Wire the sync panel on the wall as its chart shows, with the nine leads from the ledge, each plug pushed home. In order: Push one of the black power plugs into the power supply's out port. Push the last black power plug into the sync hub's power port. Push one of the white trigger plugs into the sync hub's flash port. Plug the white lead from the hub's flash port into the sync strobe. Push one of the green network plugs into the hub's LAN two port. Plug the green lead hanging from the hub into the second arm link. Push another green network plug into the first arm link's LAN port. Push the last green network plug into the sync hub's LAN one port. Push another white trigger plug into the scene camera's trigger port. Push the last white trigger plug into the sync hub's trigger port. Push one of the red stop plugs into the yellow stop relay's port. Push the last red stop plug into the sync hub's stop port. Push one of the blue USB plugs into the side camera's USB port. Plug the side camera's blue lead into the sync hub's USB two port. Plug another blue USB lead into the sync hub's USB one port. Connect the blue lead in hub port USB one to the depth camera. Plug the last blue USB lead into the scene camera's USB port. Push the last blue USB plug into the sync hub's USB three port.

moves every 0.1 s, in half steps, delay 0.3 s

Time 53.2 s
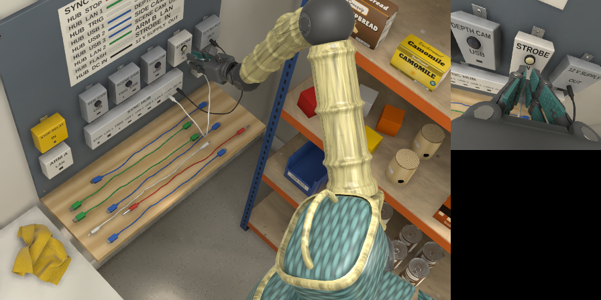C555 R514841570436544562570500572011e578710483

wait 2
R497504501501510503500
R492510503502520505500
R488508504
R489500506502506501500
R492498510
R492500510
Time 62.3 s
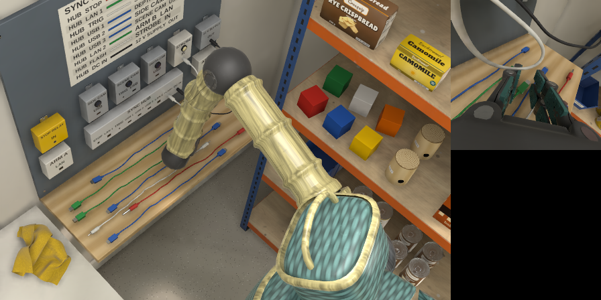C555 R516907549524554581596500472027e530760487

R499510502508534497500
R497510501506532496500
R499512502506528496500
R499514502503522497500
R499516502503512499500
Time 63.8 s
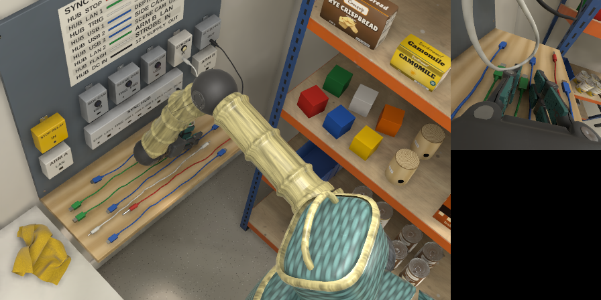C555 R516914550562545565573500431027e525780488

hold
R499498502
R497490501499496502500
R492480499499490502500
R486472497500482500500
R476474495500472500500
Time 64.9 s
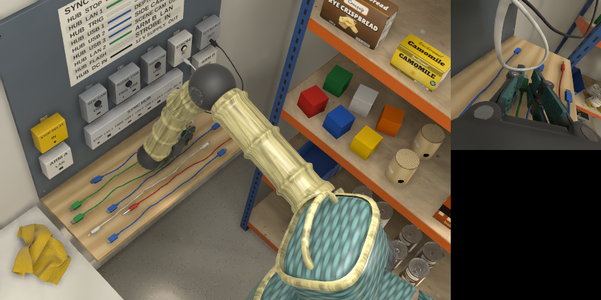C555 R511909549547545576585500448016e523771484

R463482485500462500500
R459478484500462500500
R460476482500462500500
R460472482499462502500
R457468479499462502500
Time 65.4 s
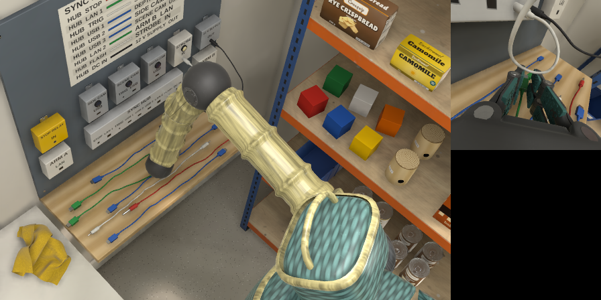C555 R500904546514545588599500484016e519763478

R456464474500460500500
R455456472500460500500
R457448473500462500500
R468436479500462500500
R482430486500462500500
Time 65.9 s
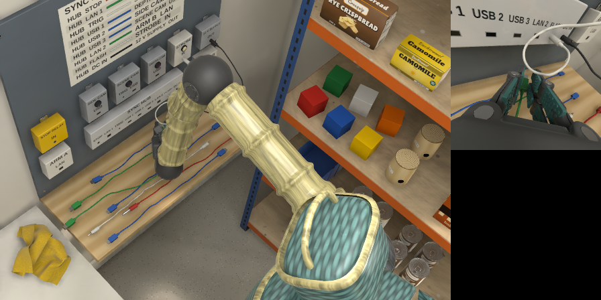C555 R489896540482545587598500520016e519754474

R507434509499462502500
R532446534499464502500
R546468552499466502500
R548488558500470500500
R542500553500476500500
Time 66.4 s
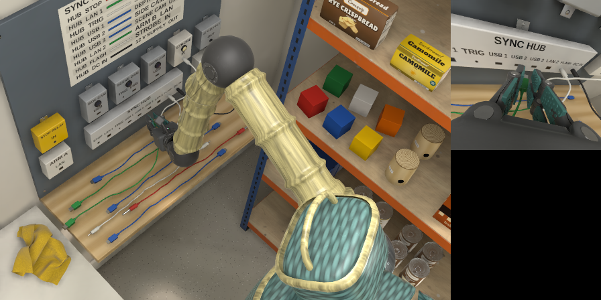C555 R485879537453545576585500552016e529737475

R531502547502482501500
R518502531502488501500
R511502517500492500500
R503500508
hold
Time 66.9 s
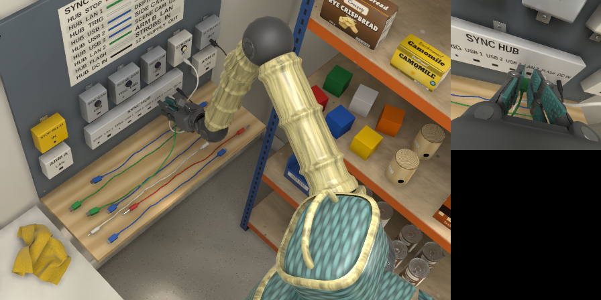C555 R495877551437545564571500570016e551735489

hold
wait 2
R500500500
R499502502498498499500
R496506505497494501500
R493508506497494501500
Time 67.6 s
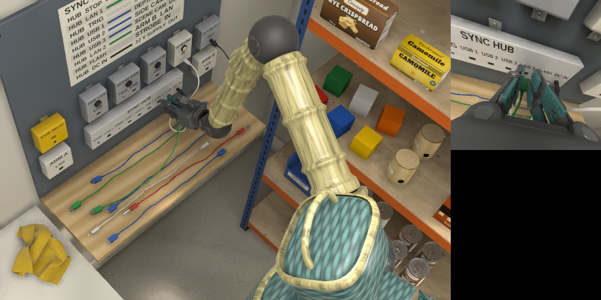C555 R496877552436545562569500572016e554736492

R493506508
R493500508
R492498505
R492498505
R492500505
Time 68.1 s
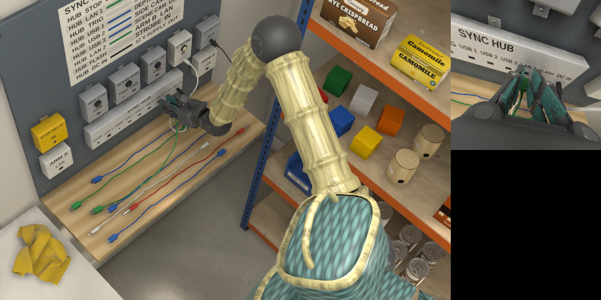C555 R494879554434546559567502574016e556737494

R491500507
R493500506500500500500
hold
hold
R493500508
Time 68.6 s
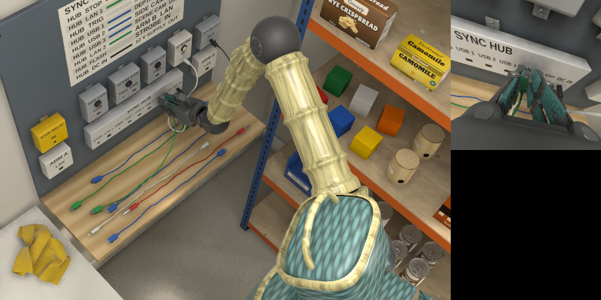C555 R493879555434546559567502574016e555738494

R487500512
R483500515
R480500518505500504500
R483500517509500510500
R487500510512500513500
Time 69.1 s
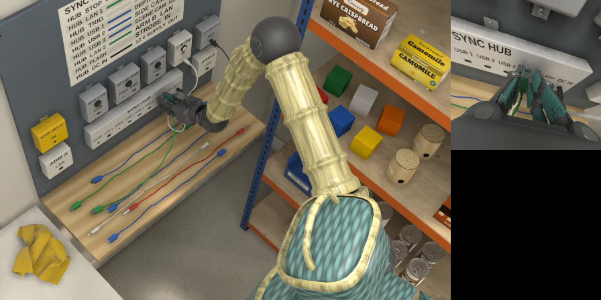C555 R492879556434547559567502574016e556738494

R487498510511500511500
hold
hold
R492500505503500503500
R497500501502500501513
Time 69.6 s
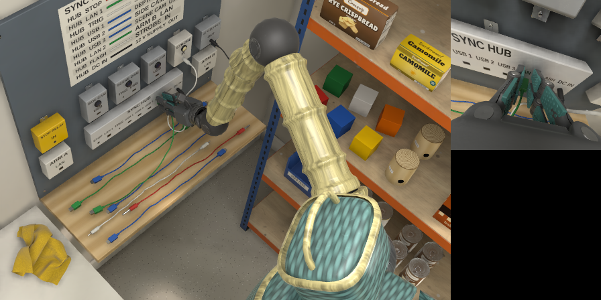C555 R492879556432541561567502574016e555741495

R500500500
hold
R501500498
R501498496
R507492492
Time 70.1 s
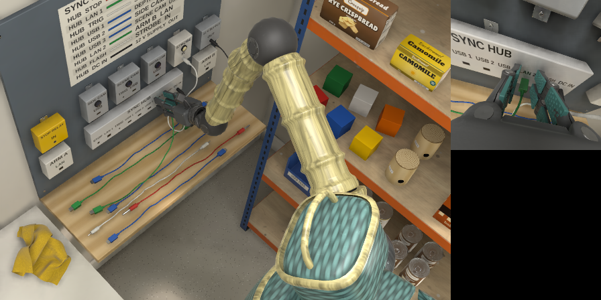C555 R491879556432542561567501574029e555740495

R515484484
R529474470
R544468459
R558470445
R564476435
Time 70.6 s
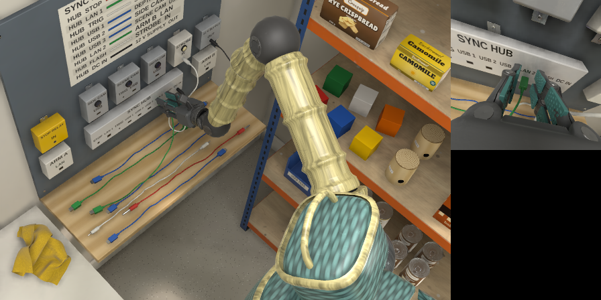C555 R494877554432541561567501574029e556739494

R567480432
R567480432
R567478432
R565478433
R553482446
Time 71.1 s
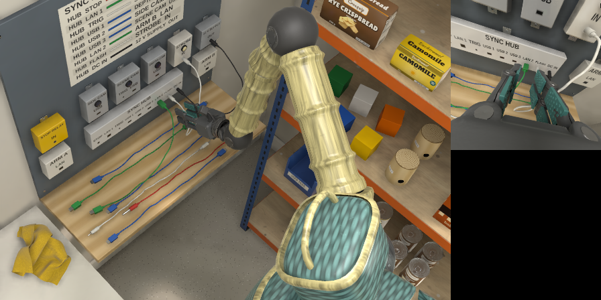C555 R511870538432541561567501574029e564729492

R537488461
R519496479
hold
R500500500
hold
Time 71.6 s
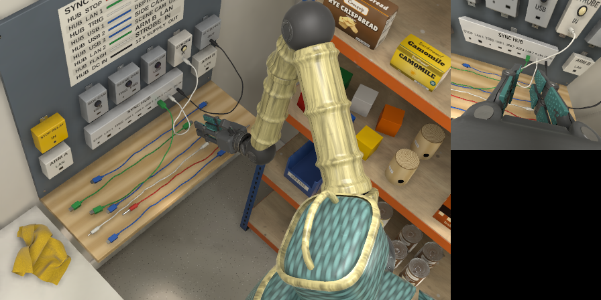C555 R525865524432541561567501574029e571722490

hold
hold
R492500493498496499500
R481502484497492497497
R462508472496486494500
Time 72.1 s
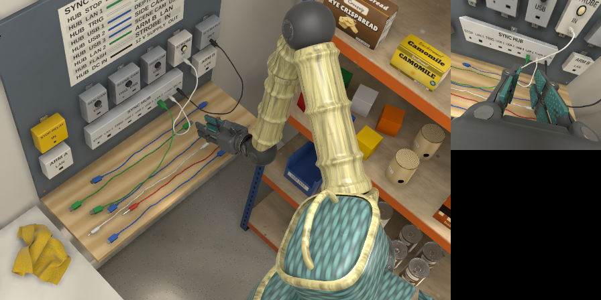C555 R525865524432541561567501574029e571722490

R442516460497480492500
R430526453496476494500
R423534451496472494500
R421540454498472495500
R421542454499474497500
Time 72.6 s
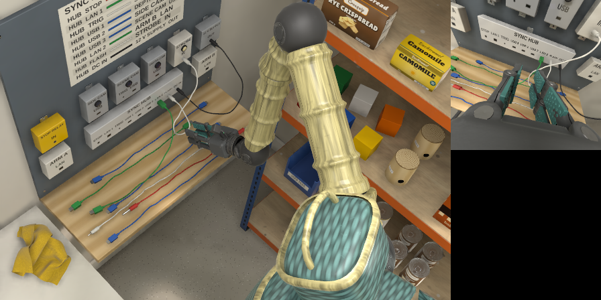C555 R515868517427545551558501582026e566722488

R422542452499474497500
R422544452499474497500
R422544452499474497500
R422544452499476497500
R421544454499476497500
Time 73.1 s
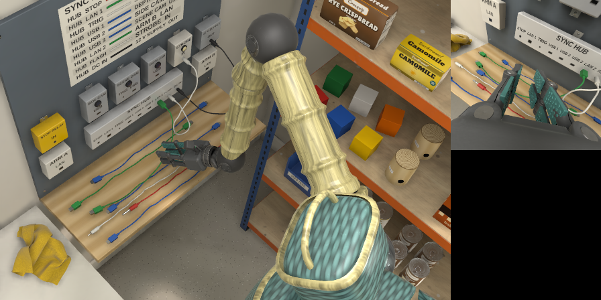C555 R494879504419549531536500593026e552730487

R424546453500476496500
R424546453500478496500
R425546451499478497500
R426544454501478498500
R428544455501478498500
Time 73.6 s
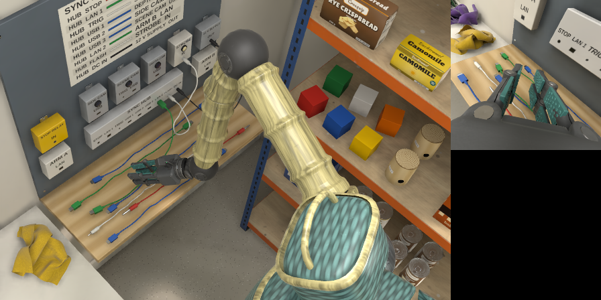C555 R475891493415551514517500599026e538742485

R436540460499480497500
R447534466500484496500
R464522477501490496500
R480512486501494498500
R491504495
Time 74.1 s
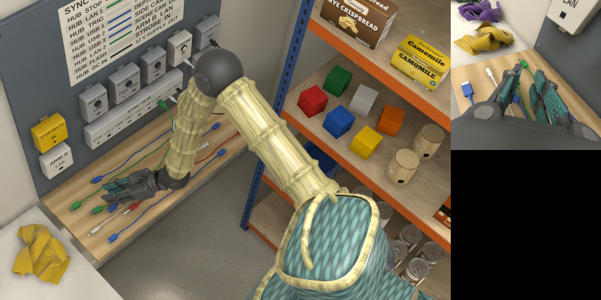C555 R454904480415553496495501600026e525754480

hold
R500500500
hold
hold
R498502499499494502500
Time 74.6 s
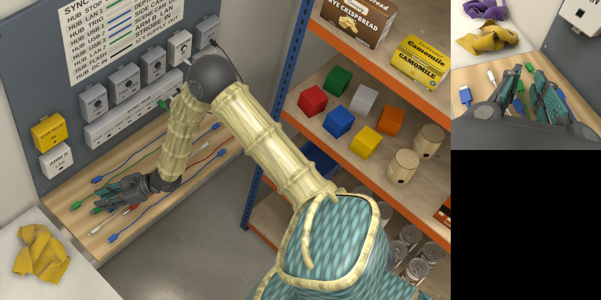C555 R450906478416554493491500600026e521757478

R498506499499486504500
R497510501498478506500
R497512503499472508500
R495514502498468510500
R496514500496468509500
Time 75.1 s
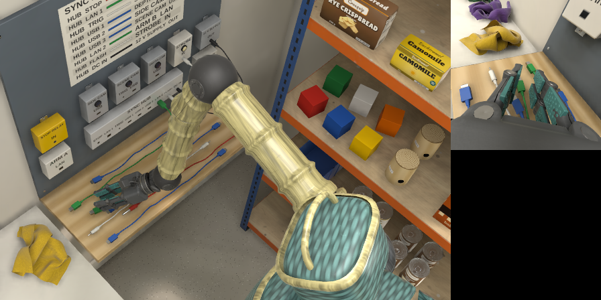C555 R449907477416553487485501599026e522759480

R498516499497472507500
R497516501498478506500
R498518499499488504500
R496518499
R499516497
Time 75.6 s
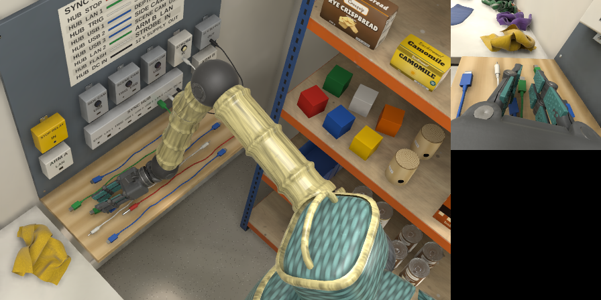C555 R448911478419546463459500591026e524768485

R498510499
R499504502
hold
hold
R500504500500500500490
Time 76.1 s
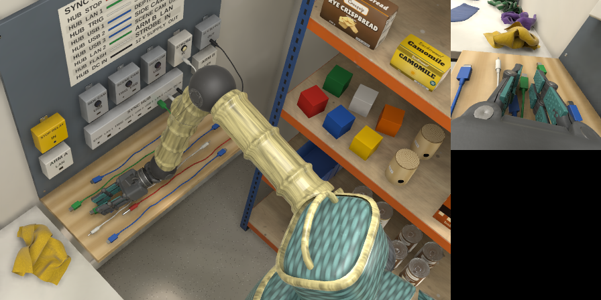C555 R448915478420545460456500590026e523774485

R500504500500500500490
R500504500501500498490
R500502500501500498483
hold
hold
hold
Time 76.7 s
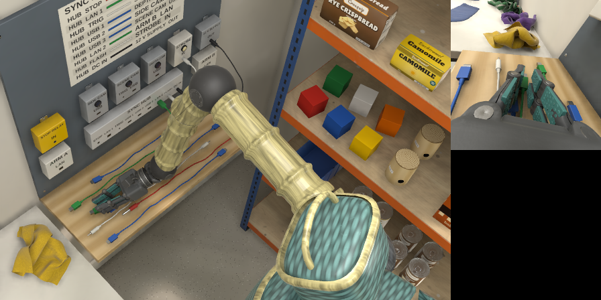C555 R448915478420545460455500590017e523774485

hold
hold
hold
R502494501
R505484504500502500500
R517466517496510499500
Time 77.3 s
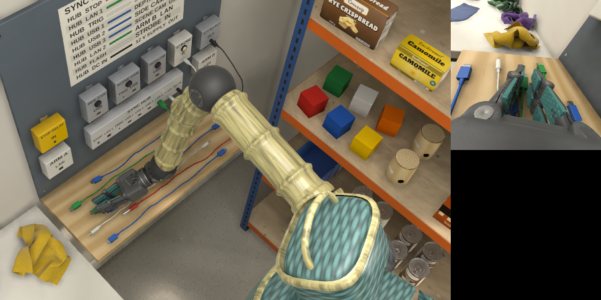C555 R448915478420545460455500590016e523774485

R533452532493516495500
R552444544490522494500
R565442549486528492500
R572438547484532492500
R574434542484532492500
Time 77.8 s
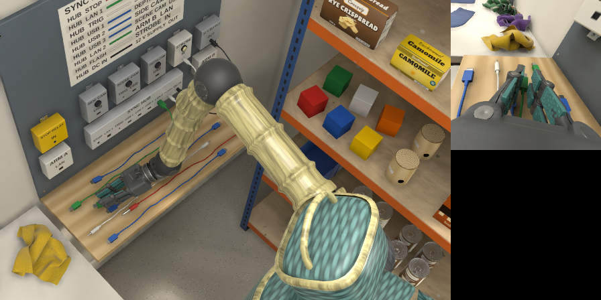C555 R451910480418545463460502592017e527767487

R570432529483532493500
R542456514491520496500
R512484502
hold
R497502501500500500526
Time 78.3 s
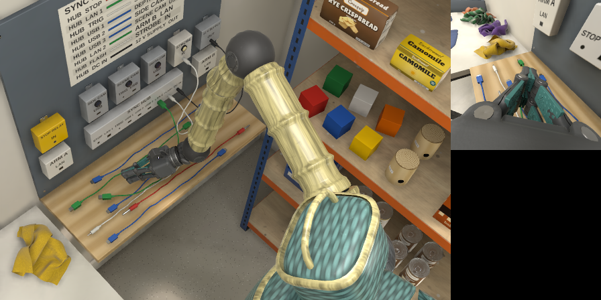C555 R470892493414547483490518598000e545747492

R497504497503504499500
R490508494503508499500
R474520490506516496500
R460532487511524494500
R453542484514530492500
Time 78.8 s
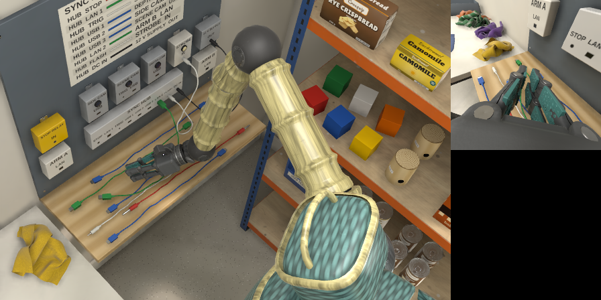C555 R472890494414548486495519598022e546745492

R451544483514534492500
R453544484514536492500
R453542482516534493500
R463534485513526494500
R476522491508518497500
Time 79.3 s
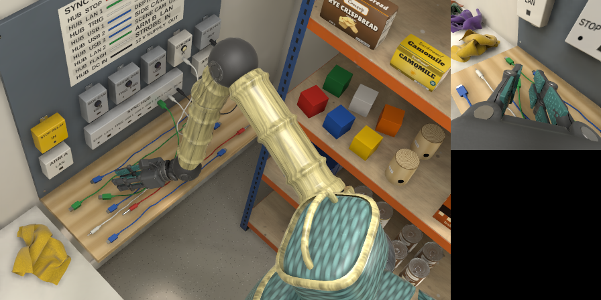C555 R462899491416553509517510598026e530750483

R489510496503510497500
R495504496
R497500497
hold
hold
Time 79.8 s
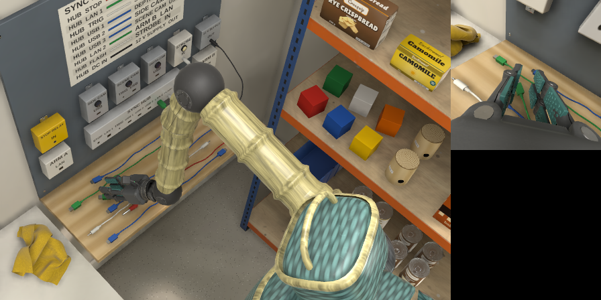C555 R454906488422555530537501593026e514756470

R502500501
hold
hold
R500500500
hold
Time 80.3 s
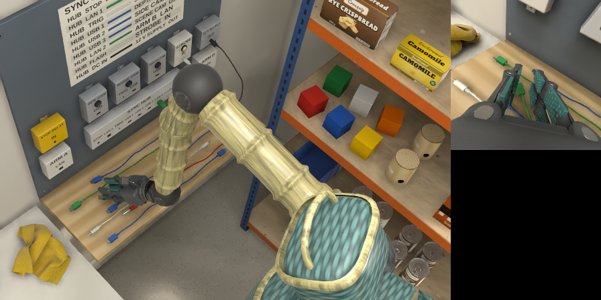C555 R453907487422555531537500593026e513756469

hold
R502502501501492503500
R502506501502484505500
R503510503502474507500
R503510503502466507500
R503510503501462509500
R504512501501460509500
